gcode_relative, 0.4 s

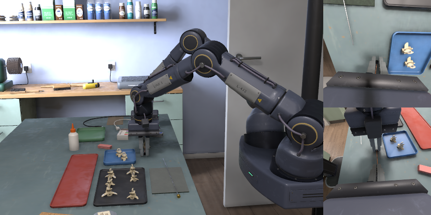R 515 -239 40, 3 74 -67, 100 -4 0, 1. L 520 -143 16, 0 -6 -100, 100 -3 0, 9. Base. Camera 535 1173 499, -6 -97 -23, -100 7 -2

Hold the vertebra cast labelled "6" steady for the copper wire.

T1 G91 G1 X0.0 Y0.0 Z0.0 A0.0 B0.0 C0.0 S3.1
T2 G91 G1 X-2.0 Y-41.1 Z-0.5 A0.0 B0.0 C0.0 S6.8
